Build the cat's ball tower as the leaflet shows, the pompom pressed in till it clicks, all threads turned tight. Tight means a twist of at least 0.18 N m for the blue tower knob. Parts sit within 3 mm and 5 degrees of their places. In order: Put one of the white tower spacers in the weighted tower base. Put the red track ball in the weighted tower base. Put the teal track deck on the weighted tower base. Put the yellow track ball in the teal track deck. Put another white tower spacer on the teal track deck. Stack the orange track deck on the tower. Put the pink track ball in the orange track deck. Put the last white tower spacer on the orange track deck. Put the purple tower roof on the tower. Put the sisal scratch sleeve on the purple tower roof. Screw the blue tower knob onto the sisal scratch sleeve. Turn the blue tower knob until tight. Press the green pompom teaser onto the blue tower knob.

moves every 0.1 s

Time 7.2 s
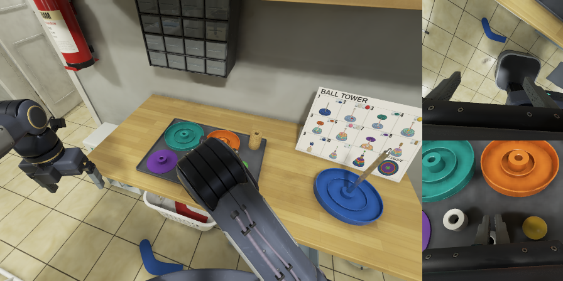C545 R492663380511574566599500484001e499561291 L410610314500600500600500510110e421533238 E500545

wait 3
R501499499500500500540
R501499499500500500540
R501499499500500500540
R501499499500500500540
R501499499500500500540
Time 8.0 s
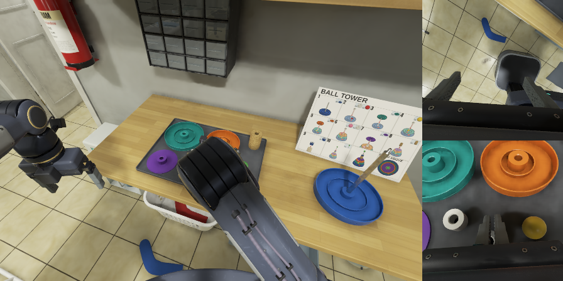C545 R492663380511574566599500484013e500561291 L410610313500600500600500510110e421533238 E500545

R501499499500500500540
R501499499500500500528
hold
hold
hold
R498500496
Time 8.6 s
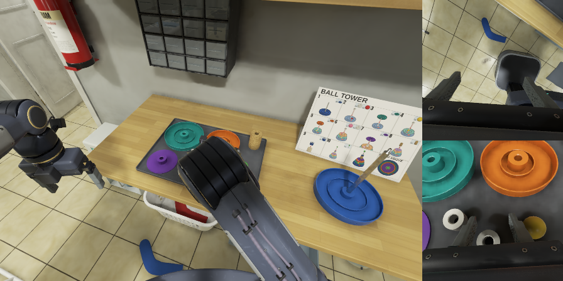C545 R492663380511574566599500484056e500561291 L410610313500600500600500510110e421533238 E500545

R495500489
R493499484
R494499483
R496499487500500500460
R499499493500500500460
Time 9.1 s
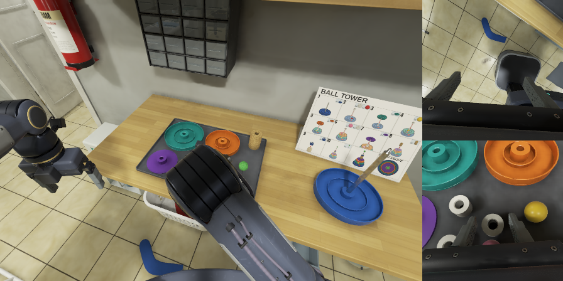C545 R489663373511574566599500484056e496560286 L410610314500600500600500510110e421533238 E500545

R501499498500500500460
hold
R501499499500500501460
R501499499500500501463
hold
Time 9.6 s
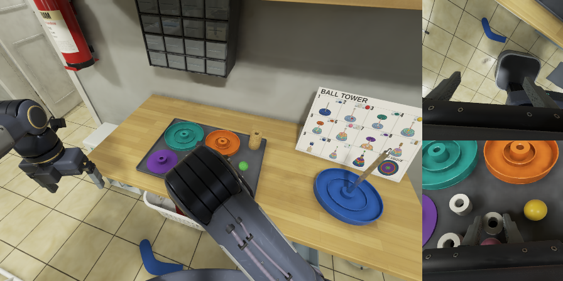C545 R489663373511575566599500484035e496560285 L410610314500600500600500510110e421533238 E500545

hold
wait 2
R501489499
R501477499
R505464498500501500500
R512455497500502500500
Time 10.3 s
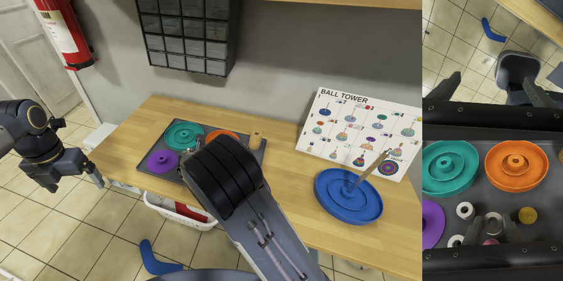C545 R490652373511574566599500483035e503553284 L410610313500600500600500510110e421533238 E500545

R523454494500503500500e540469491
R533458492500504500500e540472488
R542465491500506500500e537476486
R546472490500507499500e533480486
R548474489500507499500e533482485
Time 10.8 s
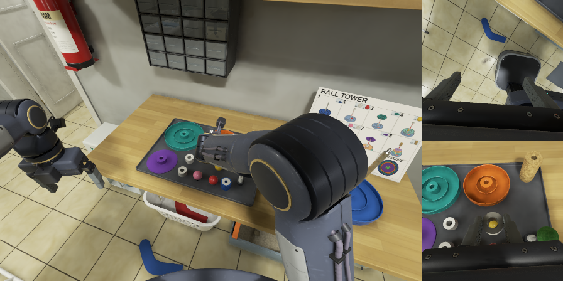C545 R510632368518574564596500474035e524538277 L410610314500600500600500510110e421534238 E500545

R549474489500507500500e536484483
R549475489500507500500e537487483
R550474489500507500500
R550474488500507500500
R548474488500507500500
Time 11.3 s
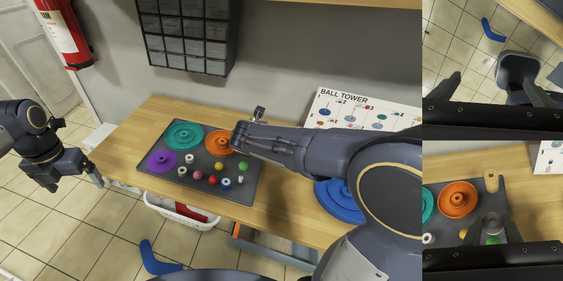C545 R537618362525575562592500462035e545531267 L410610314500600500600500510110e421533238 E500545

R548474489500507499500
R548475490500507499500
R548475489501507500500
R549474488501508500500
R549474488500508500500
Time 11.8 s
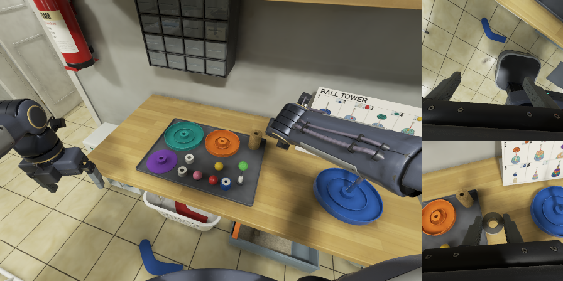C545 R563604356533574558586501449035e566530255 L410610314500600500600500510110e421533238 E500545

R549474489500507499500
R548474489500507499500
R548474488500507500500
R548474488500507500500
R548474488500507499500
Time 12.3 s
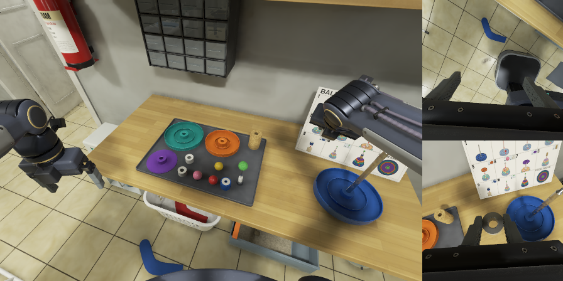C545 R590590350540575553579500439035e582535244 L410610314500600500600500510110e420533238 E500545

R549477489500507499500
R551482488500508500500
R551491488500508500500e511506491
R553500487501508499500e509505492
R551510488501507499500e503502495
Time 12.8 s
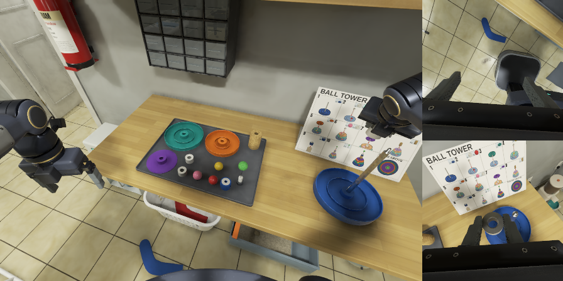C545 R618585344548574547570500428035e588538238 L410610314500600500600500510110e420533238 E500545

R547517488500506500500
R535516491500505500500
R522511494
R511505496500502500500
R503501498
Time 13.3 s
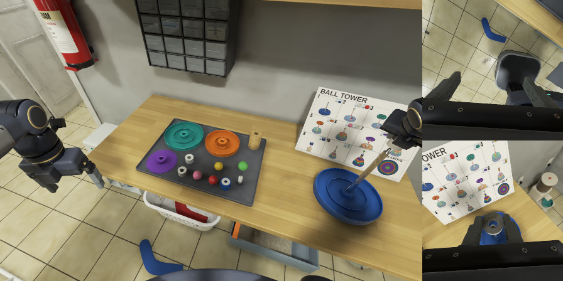C545 R632592340551574543565500424035e586537239 L410610314500600500600500510110e420533238 E500545

hold
hold
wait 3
R498500500
hold
R499499499
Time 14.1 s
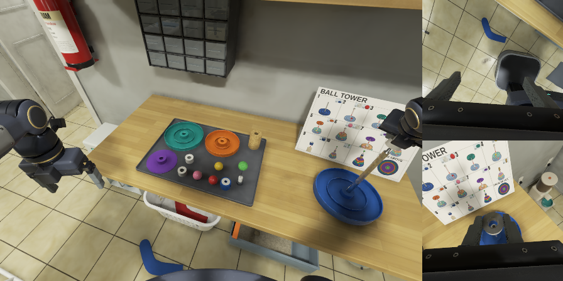C545 R632592341551574543565500424035e586537239 L410610314500600500600500510110e420533238 E500545

hold
hold
R501507499
R501514499
R500519499
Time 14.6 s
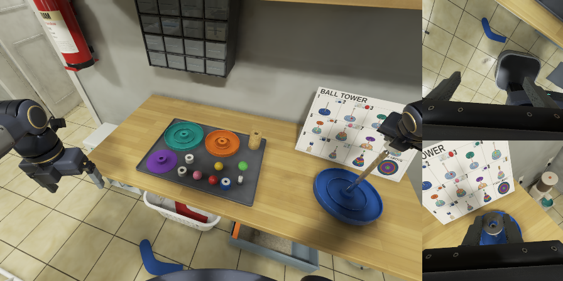C545 R632595341551574543565500424035e585537240 L410610314500600500600500510110e420533238 E500545

R500523499
R500531499
R499540499
R500544500
R501549500
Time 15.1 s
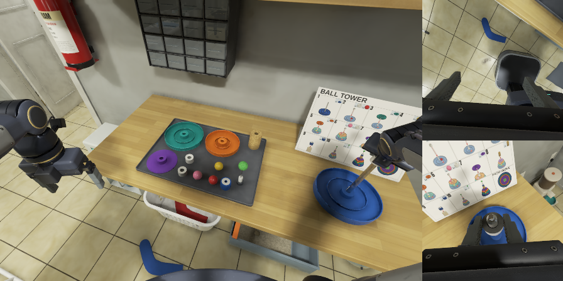C545 R632614341551574543565500424035e573532254 L410610314500600500600500510110e421533238 E500545

R501551500
R501551500
R501551500
R501550499
R501545499
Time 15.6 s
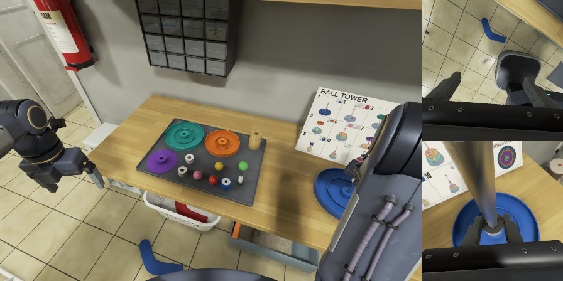C545 R632642341551574543565500424035e561539286 L410610314500600500600500510110e421533238 E500545

R501537499
R501525499
R501515499500500500517
R501507499
R501503500
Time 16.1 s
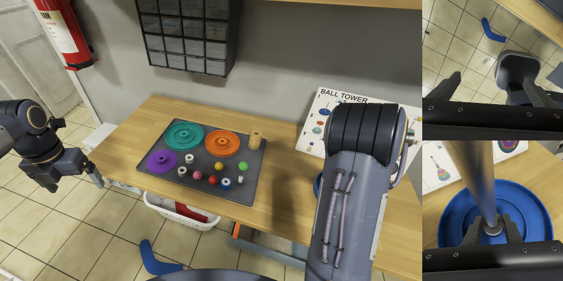C545 R632655340551574543565500424035e559548300 L410610314500600500600500510110e421533238 E500545

hold
hold
hold
R499498499
hold
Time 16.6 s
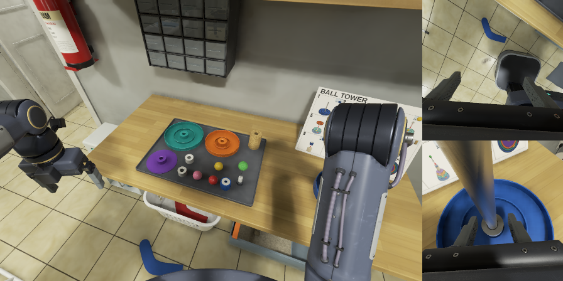C545 R632655341551574543565500424052e559548300 L410610314500600500600500510110e421533238 E500545

hold
hold
R495493495
R488485491500499500500
R477477489499496500500
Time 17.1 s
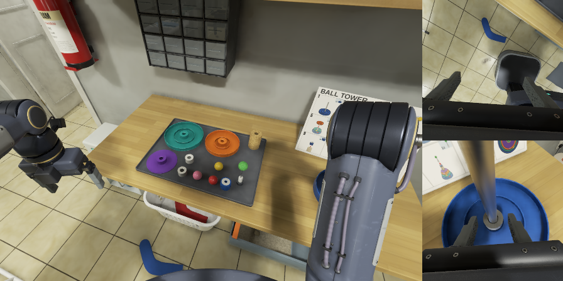C545 R628651338551575544566500425052e557545296 L410610313500600500600500510110e421533238 E500545

R468474490498492500500
R462479494496487500500
R461487500494484499500
R463491505494483499500
R463491505494483500500
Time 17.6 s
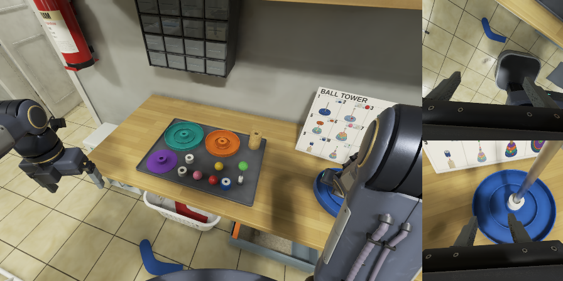C545 R608642338539578549583493445052e553534277 L410610314500600500600500510110e421533238 E500545

R462491504494483500500
R462491504494483500500
R462492504495483500500
R463492504495483500500e528499474
R462491504494482500500e529501478
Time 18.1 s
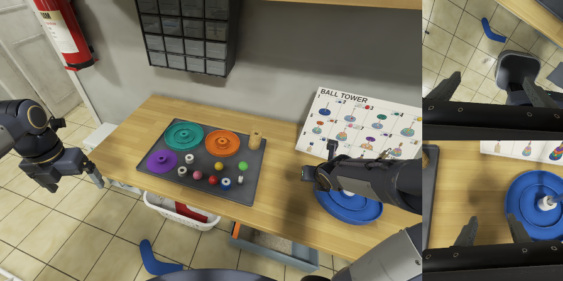C545 R587638341523584550596488476052e563531260 L410610314500600500600500510110e421533238 E500545

R463490503494482500500e521502484
R462492503494483500500e512502492
R460492503494483500500
R462491503494483500500
R462491503494482500500
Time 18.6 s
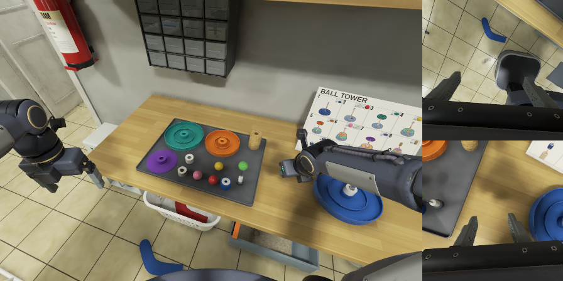C545 R566633343507589545599487510052e570531256 L410610314500600500600500510110e421533238 E500545

R462492502494483500500
R462492502494483500500
R463491503495483500500
R462491503495482500500
R462491502494482500500
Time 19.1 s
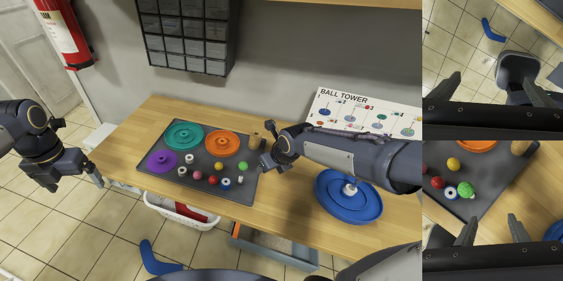C545 R545628345495594535589489544052e567531260 L410610314500600500600500510110e421533238 E500545

R463492502494483500500
R463494502494483500500
R462497502494483500500
R461503504494483500500
R460509505495483500500
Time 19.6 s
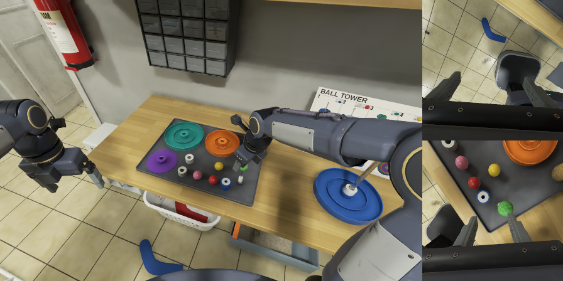C545 R523628347486597520570495571052e559532271 L410610314500600500600500510110e421533238 E500545

R462520506495485501500
R464531507496487501500
R470540508497491500500e472515535
R479541507499496500500
R487535505500498500500
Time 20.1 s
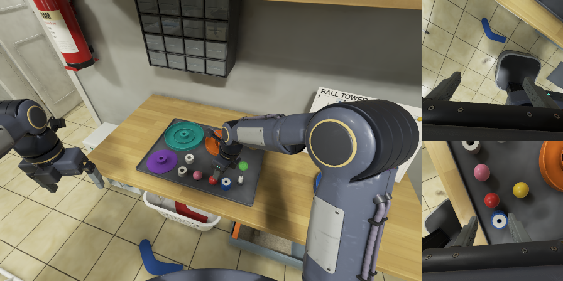C545 R507647351483598511557500583052e546539289 L410610313500600500600500510110e421533238 E500545

R495523503
R499511501
R500503500
R501500499
hold
hold
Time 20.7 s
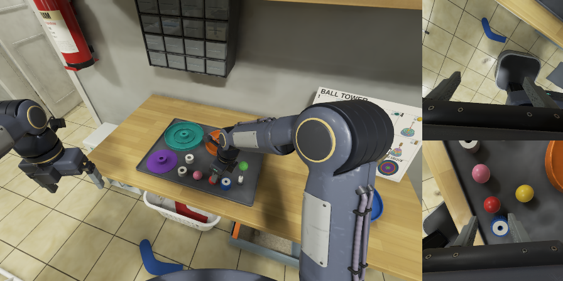C545 R506651352483598512556500583052e543542293 L410610313500600500600500510110e421533238 E500545

hold
R502499499
hold
hold
R501499499
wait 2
R497507501
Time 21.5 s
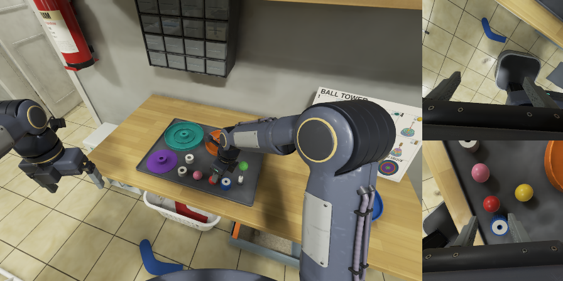C545 R506651352483598512556500583052e543542293 L410610314500600500600500510110e421533238 E500545

R494515504
R491522506
R489526506
R492522504
R496517501500500501460
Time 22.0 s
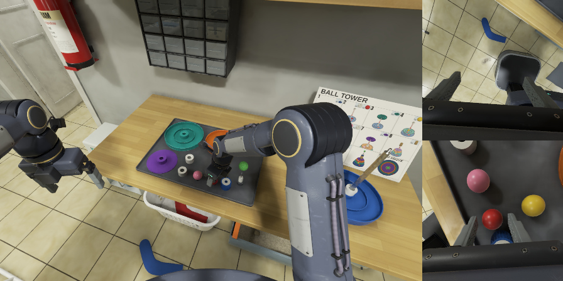C545 R502663355483598511556500583052e538549301 L410610313500600500600500510110e421533238 E500545

R499509500501500501460
R501503500501500500460
R501500499500500500500
hold
R501499499500500500462
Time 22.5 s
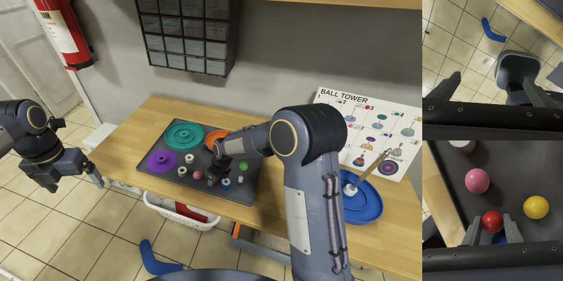C545 R501665355483598512556500583036e537550302 L410610313500600500600500510110e421533238 E500545

hold
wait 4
R500490499
R501479498500501500500
R506467491501503500500
R512461483501506500500
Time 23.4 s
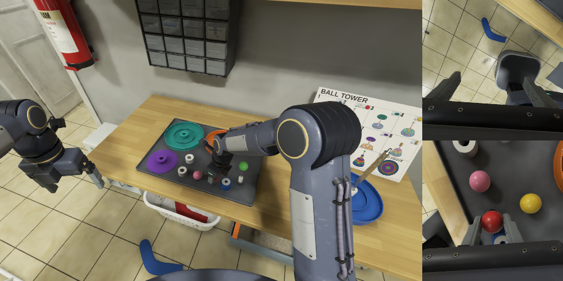C545 R502657354483598513558499581036e540545296 L410610313500600500600500510110e421533238 E500545

R521464475501511501500
R529473469502515500500
R535481471503517500500
R539487476502517500500
R543492480502518500500
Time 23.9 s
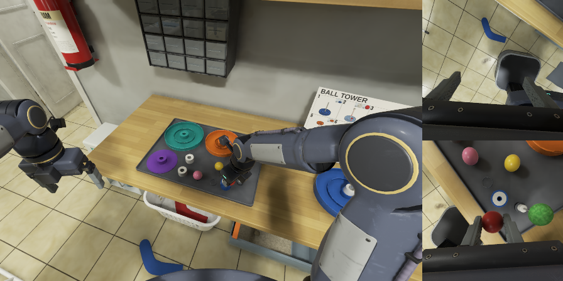C545 R518643340487597521578497563036e550533275 L410610314500600500600500510110e421533238 E500545

R545497484503518500500e515492473
R545501487503518500500
R546503489502518500500
R548505491502518500500
R548506493503518500500
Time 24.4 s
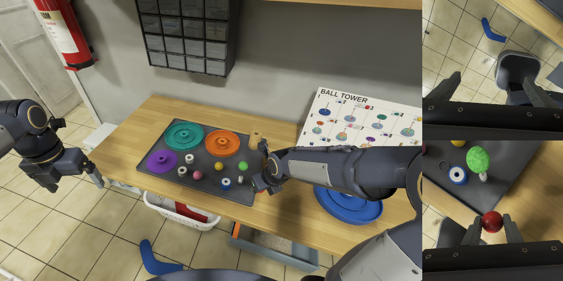C545 R543644333495596529595496532036e559531264 L410610314500600500600500510110e421533238 E500545

R547506493503518500500
R548506493503518500500
R549507493503518500500
R548507493503518500500
R548506493503518500500
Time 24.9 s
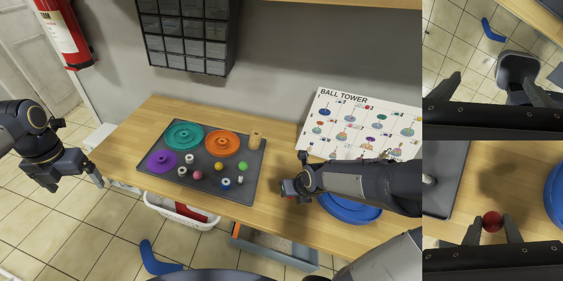C545 R569648330505594534600496498036e565531261 L410610314500600500600500510110e421533238 E500545

R549506492503519500500
R548507493503518500500
R548507493503518500500
R548506493502518500500
R548506492502518500500
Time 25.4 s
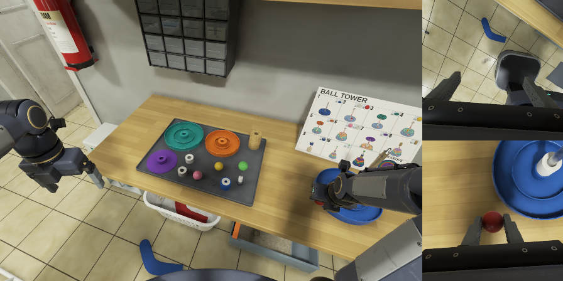C545 R596651326516592535593498463036e570533264 L410610314500600500600500510110e421533238 E500545

R547506492503517500500
R544507492503517500500
R535505494502514500500
R524503495501509500500
R512501497501504500500
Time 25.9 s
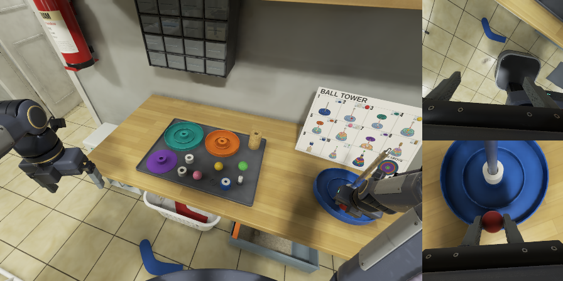C545 R617655322525591533580500440036e576536268 L410610314500600500600500510110e420533238 E500545

hold
hold
hold
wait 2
R499499499
R498499499
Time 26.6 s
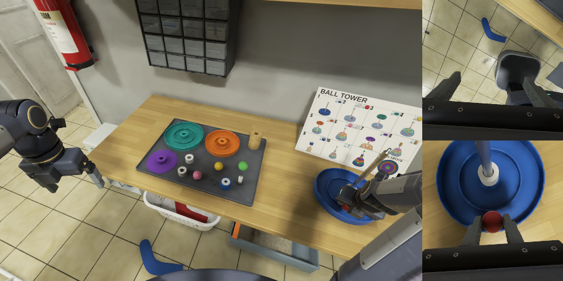C545 R617655322526591533579500439036e576536269 L410610314500600500600500510110e420533238 E500545

hold
hold
hold
R500507499
R500514499
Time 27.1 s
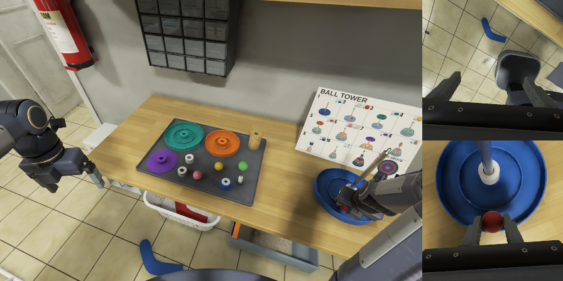C545 R617657322526591533579500439036e577536270 L410610314500600500600500510110e421533238 E500545

R500516499
R500514499500500500514
R500509499
R500503499
hold
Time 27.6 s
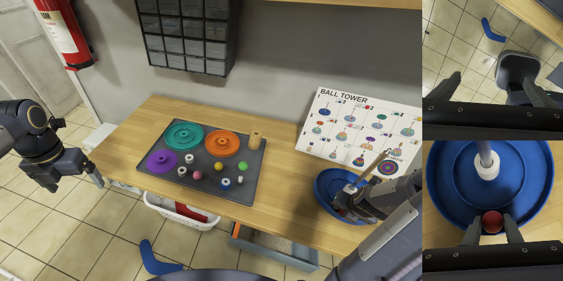C545 R617662322526591533579500439044e580539274 L410610314500600500600500510110e420533238 E500545

hold
hold
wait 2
R497490496
R494481494
R487478496501499500500
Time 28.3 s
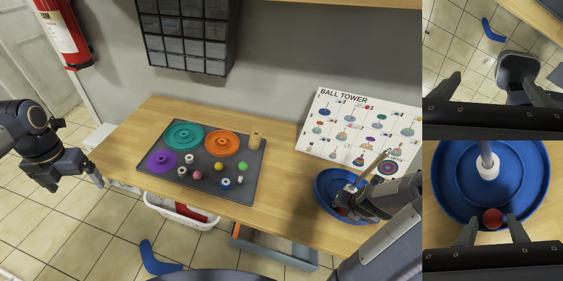C545 R616658321526591533579500439050e577537271 L410610314500600500600500510110e420533238 E500545

R481477500501498500500
R477478503501497500512e480489480
R468482513501495499500e480492489
R459487524502493499500e476495502
R453490530503492499500
